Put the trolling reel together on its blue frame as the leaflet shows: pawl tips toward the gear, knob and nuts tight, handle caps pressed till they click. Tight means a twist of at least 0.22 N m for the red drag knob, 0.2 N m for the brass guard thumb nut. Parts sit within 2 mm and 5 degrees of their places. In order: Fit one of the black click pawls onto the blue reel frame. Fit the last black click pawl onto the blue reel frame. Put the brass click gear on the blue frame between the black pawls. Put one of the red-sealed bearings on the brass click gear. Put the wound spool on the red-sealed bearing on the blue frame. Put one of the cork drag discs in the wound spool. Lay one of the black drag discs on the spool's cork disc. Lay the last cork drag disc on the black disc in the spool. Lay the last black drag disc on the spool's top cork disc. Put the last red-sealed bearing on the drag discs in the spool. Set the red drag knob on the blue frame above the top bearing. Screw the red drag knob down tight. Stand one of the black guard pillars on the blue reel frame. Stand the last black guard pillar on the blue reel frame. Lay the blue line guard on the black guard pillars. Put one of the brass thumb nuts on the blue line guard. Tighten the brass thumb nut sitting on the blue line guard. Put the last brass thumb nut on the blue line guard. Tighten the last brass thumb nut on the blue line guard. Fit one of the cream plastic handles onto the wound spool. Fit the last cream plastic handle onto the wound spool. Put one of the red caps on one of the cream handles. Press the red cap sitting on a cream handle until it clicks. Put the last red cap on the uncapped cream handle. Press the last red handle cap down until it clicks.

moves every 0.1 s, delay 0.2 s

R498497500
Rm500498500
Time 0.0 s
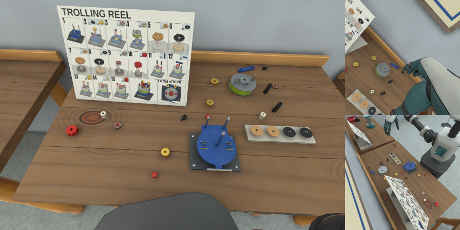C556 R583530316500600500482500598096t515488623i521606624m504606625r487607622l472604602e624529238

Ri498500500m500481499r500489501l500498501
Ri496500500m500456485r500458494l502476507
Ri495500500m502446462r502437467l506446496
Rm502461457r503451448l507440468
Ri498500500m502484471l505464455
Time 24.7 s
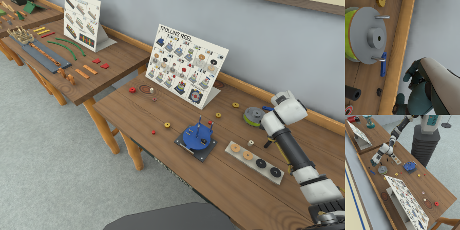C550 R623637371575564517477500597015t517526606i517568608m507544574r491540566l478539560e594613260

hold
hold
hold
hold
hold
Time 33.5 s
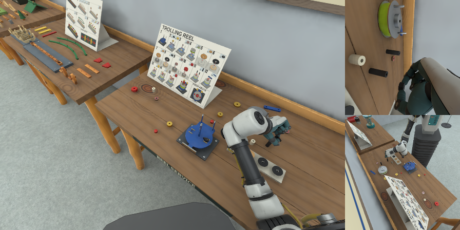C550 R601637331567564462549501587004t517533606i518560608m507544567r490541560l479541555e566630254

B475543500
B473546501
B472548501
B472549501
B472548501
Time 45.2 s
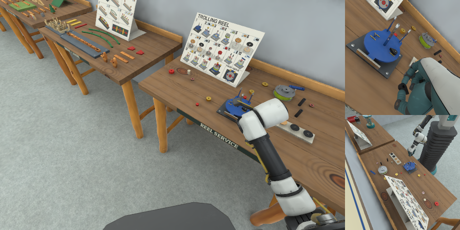C550 R579638354500600500551500586004t517533606i518560608m507543567r490541560l478541554e577625264

R487467544500488500500
R495470546500488500500
R500477546500490500500t501500500l501499500
R502489542501491500500
R502507535501492500500t500501500
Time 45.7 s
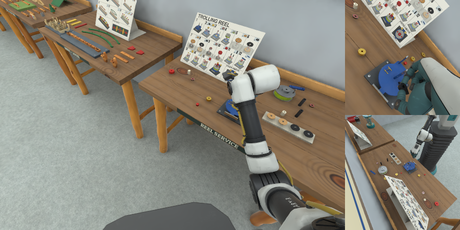C550 R571623373500600499534501594004t517533606i518560608m507543567r490541560l478541554e566619284

R501525526501493500500i500496498
R501540517501495500500t499503499i500495498m500501499r500501499l500501499
R501547507501496500500m500501498r500501498
R500544501501497500500l500501498
R500534499t501503498m500500498
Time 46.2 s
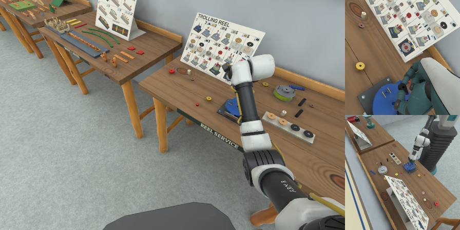C550 R572632391500600499520501598004t517533606i518559607m507544567r490542559l478541554e562614293

R499520498t501503499i501496499
Rt501501499i501497499m500500501l501500501
R499501498r500500501l501499501
Rm500500502l500499502
R500498499m500500502r500499502
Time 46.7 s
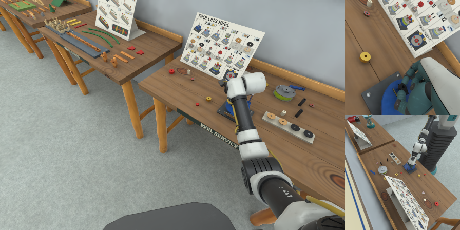C550 R572645391499600499518501598004t518533606i519560608m507544565r490542558l479541553e562616290

hold
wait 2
R500497498
hold
hold
R499498499
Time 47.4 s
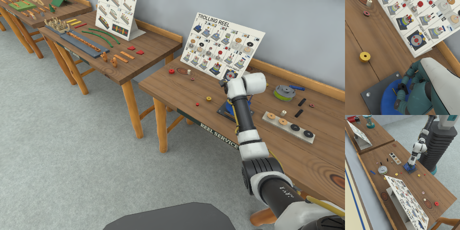C550 R572644391500600500518501598004t518533606i519560608m507544568r490541560l478540555e562616290

hold
R499498499501501500500t499502499l501500500
R499499500500507500500t499501499
R499501500500512500500
R499501499500510500500
R500502499
R499498499500499500500
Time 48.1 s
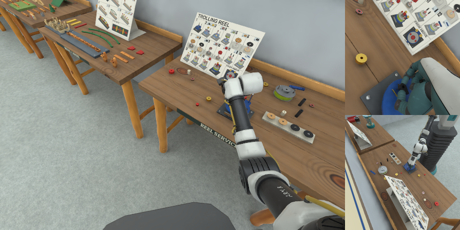C550 R572645391499600500530500595004t517533606i519560608m507544568r490541560l479541554e559617290

R499496498500499500500
hold
hold
hold
hold
R499497499501502499500
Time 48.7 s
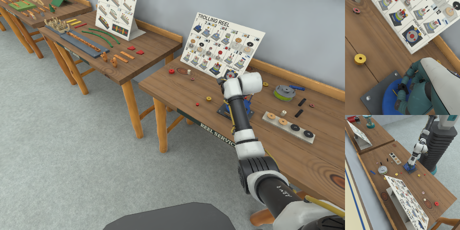C550 R572645391499600499530501596004t517533606i519560608m507544568r490541561l479540555e559616291

R499496499t501502500i500496498
R499496498501502499500m500500499r500501499l500500499
R499496498t501503499r500501498
Ri501496498m500500498l500500498
Rr500500498
Rm500500498
